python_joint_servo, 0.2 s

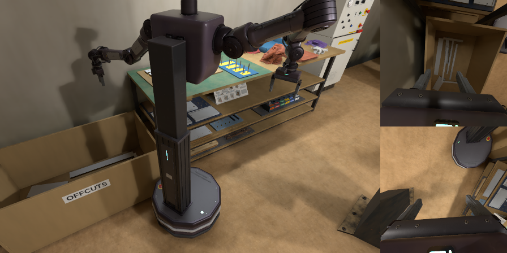R joints 14 119 -30 130 -62 13 123, 297 -410 1094, 0 0 -100, 0 100 0, 110. L joints 3 47 90 38 33 -84 36, 42 805 914, 0 0 -100, -37 -93 0, 63. Torso joints 866. Base. Camera -795 -594 1635, 65 46 -61, 58 -82 0
right.servo_j([0.242, 2.074, -0.517, 2.276, -1.075, 0.222, 2.141])
right.gripper.move(0.110)
left.servo_j([0.058, 0.819, 1.569, 0.666, 0.569, -1.467, 0.624])
left.gripper.move(0.063)
torso.move(0.866)
base.move(0.000, 0.000, 0.000)

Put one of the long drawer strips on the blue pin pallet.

right.servo_j([0.243, 2.074, -0.518, 2.276, -1.075, 0.223, 2.140])
base.move(0.028, -0.005, 0.000)
